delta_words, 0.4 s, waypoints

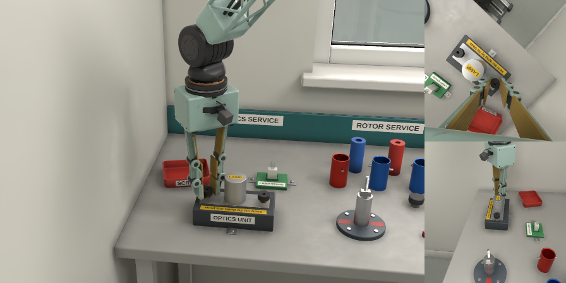R -14 665 1078, 0 100 0, -91 0 -42, 28. Base. Camera 745, 0 46 89, 100 0 0

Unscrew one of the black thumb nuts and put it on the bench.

R right 0 ccw 37 close 6 B500500500
